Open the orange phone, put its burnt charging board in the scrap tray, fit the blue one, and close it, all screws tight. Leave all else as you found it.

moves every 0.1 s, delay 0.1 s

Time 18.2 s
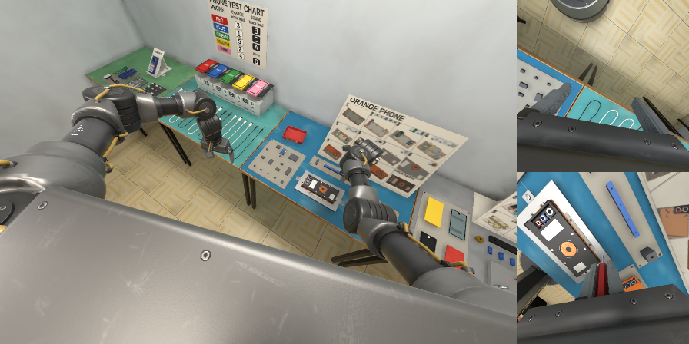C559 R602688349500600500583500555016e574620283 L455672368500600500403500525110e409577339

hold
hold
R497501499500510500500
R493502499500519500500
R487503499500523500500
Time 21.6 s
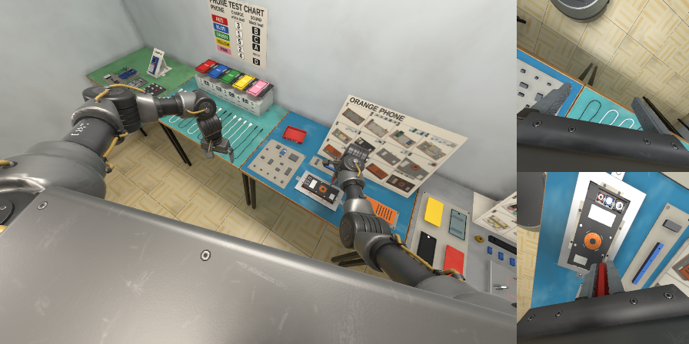C559 R591691349499600500488500599016e572627275 L455672368500600500403500525110e409577339

R500502500500444499500
R500502500500444500500
R500502500500444500500
R500502500500444500500
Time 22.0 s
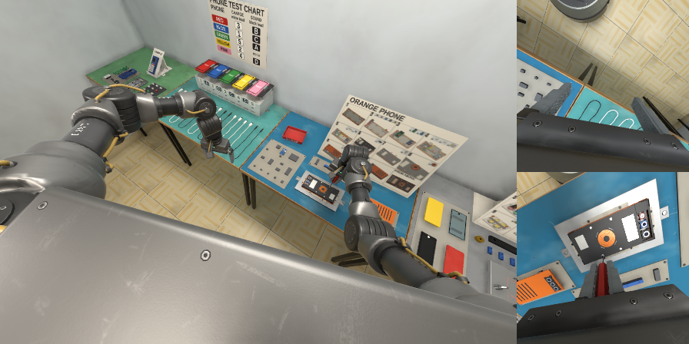C559 R591691349500600500420500561016e576627273 L455672368500600500403500525110e409577339

R500502500500444499500e513496503
R500502500500444499500
R500502500500444500500
R500502500500444500500
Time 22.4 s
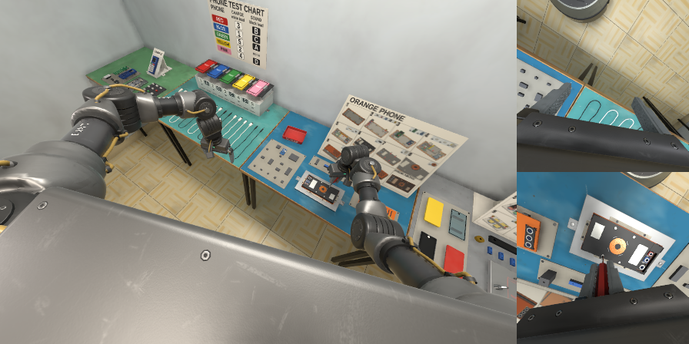C559 R591691349500600500401500485016e580626274 L455672368500600500403500525110e409577339

R500502500500443500500
R500502500500443499500
R500502500500445500500
R500502500501445500500
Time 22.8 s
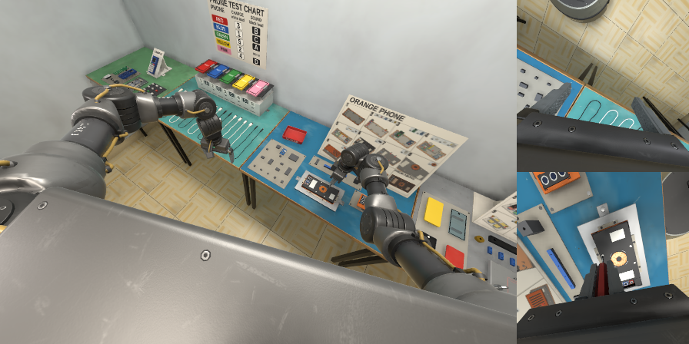C559 R591691349500600500442500418016e586621278 L455672368500600500403500525110e409577339

R500502500501444500500
R500502500501443500500
R500502500500444500500
R500502500500445500500
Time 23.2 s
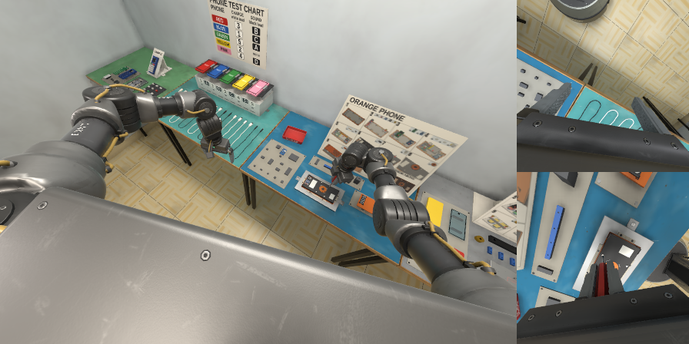C559 R591691349500600500519500402016e592615283 L455672368500600500403500525110e409577339

R500502500500445500500
R500502500500445500500
R500502500501444500500
R500501500501449500500
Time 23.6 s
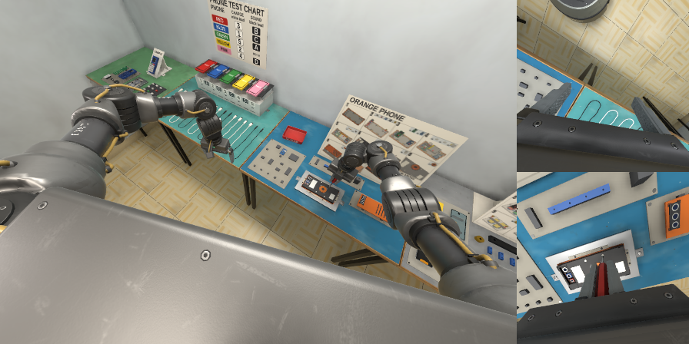C559 R591691349500600500583500445016e596609287 L455672368500600500403500525110e409577339

R500498500
R500495500500499500500
R500495500500527500500e497506496
R499497500500546500500e494510494
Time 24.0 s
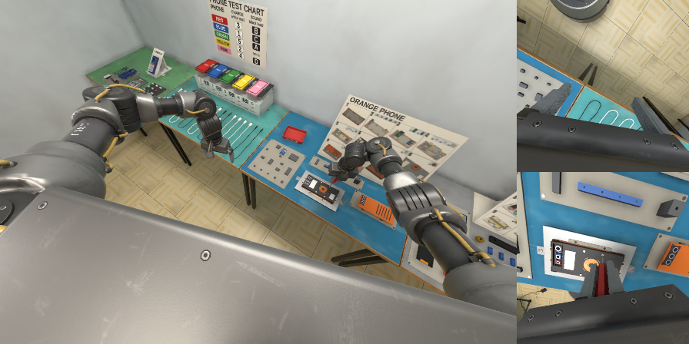C559 R591690348500600500599500483016e598607287 L455672368500600500403500525110e409577339

R499499499500556500500
R500499500500556500500
R500500501500557500500
R500501500500557500500e489515491
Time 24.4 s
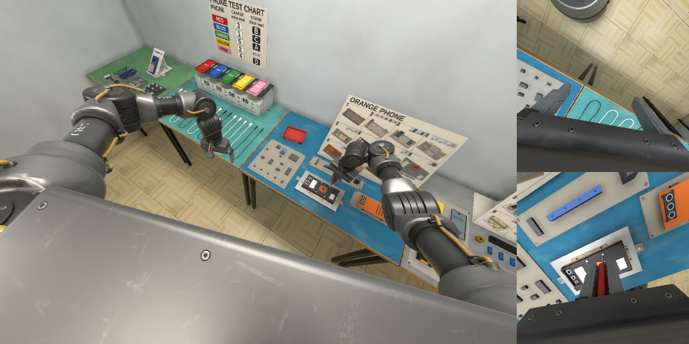C559 R591689348500600500562500421016e595611285 L455672368500600500403500525110e409577339

R501500500500557500500
R500500500500556500500
R500500500500557500500
R500500500500556500500
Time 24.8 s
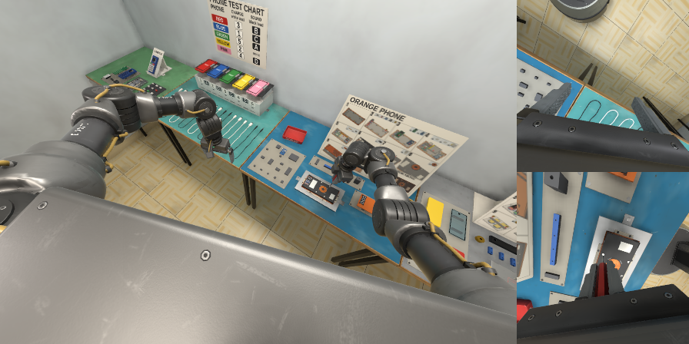C559 R591689349500600500483500401016e591617281 L455671368500600500403500525110e409576339

R501500500500557499500
R500500500500556499500
R500500499500556500500
R500500500500556500500
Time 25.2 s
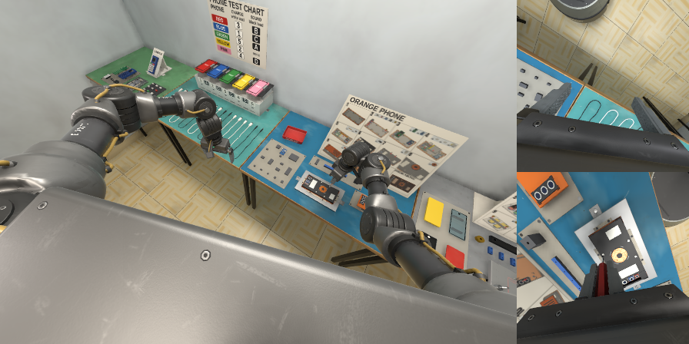C559 R591690348500600500416500446016e584623276 L455672368500600500403500525110e409576339

R500500500500556500500
R500500500500556499500
R500500499500557499500
R500500500500556500500
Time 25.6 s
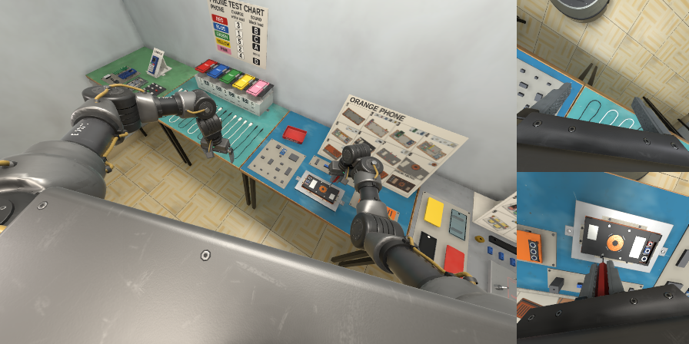C559 R591690348500600500403500525016e579626273 L455672368500600500403500525110e409577339

R500500500500556500500
R500500500500556499500
R500500500500556499500
R500500500500556500500
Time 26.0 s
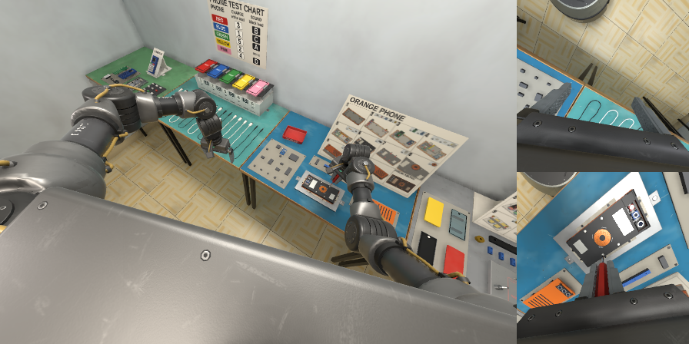C559 R591690348500600500453500588016e575627273 L455672368500600500403500525110e409577339

R500499500500556500500
R500499500500556499500
R500500499500556499500
R500500499500557500500
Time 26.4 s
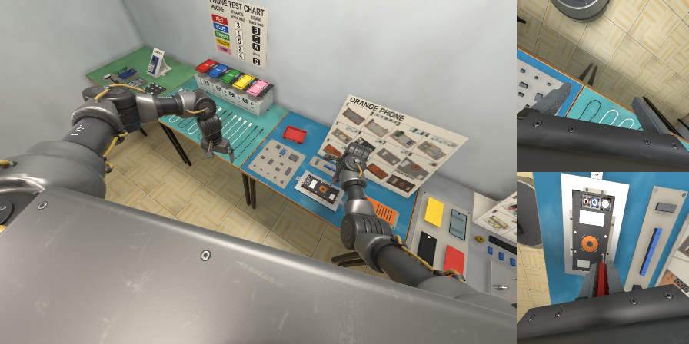C559 R591689349500600500533500594016e572627275 L455672368500600500403500525110e409577339

R500500500500556500500
R501500500499556500500
R500500499499556500500
R500499500499553499500
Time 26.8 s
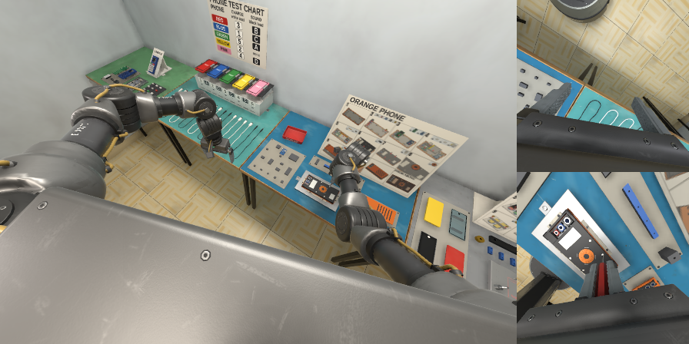C559 R591690348499600500592501539016e568623280 L455672368500600500403500525110e409577339

R499501500499539499500
R499503499500522499500
R500504499500509500500
R501505499500503500500
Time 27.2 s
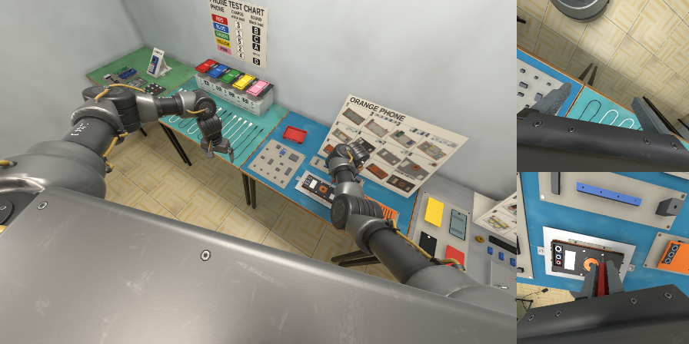C559 R591690348500600500598500482016e565618285 L455672368500600500403500525110e409577339

hold
R500502500
hold
hold
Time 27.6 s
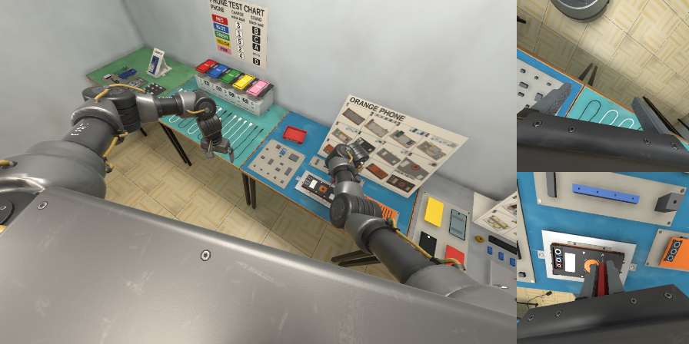C559 R591691349500600500598500479016e565618286 L455672368500600500403500525110e409577339

R501502500500477500500
R501502500500455500500e509514484
R501502500500445500500
R501502500500444500500
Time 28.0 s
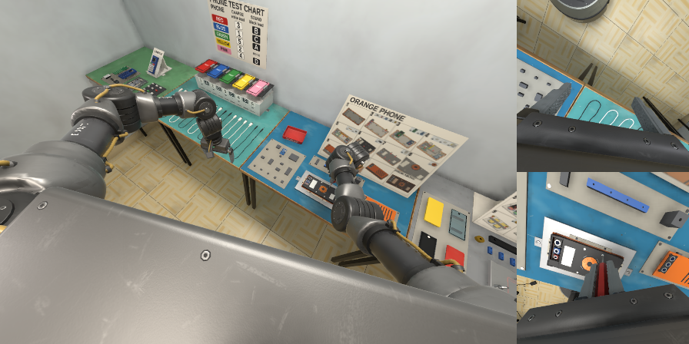C559 R591691348500600500600500509016e567620283 L455672368500600500403500525110e409577339

R501502500500443500500
R500502500501444500500
R500502500501444500500
R500502500500444500500
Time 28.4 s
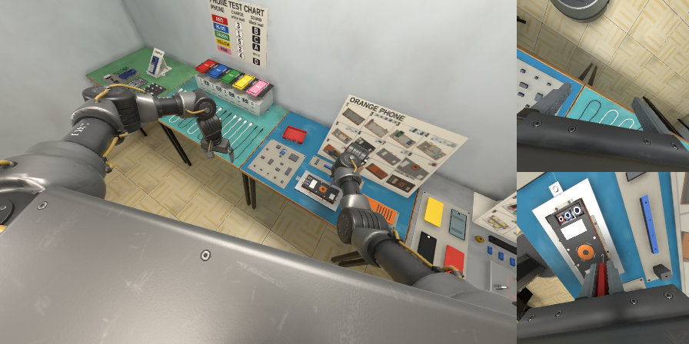C559 R591691349500600500563500578016e570625277 L455672368500600500403500525110e409577339

R500502500500443500500
R500502500500443499500
R500502500500444499500
R500502500500444500500
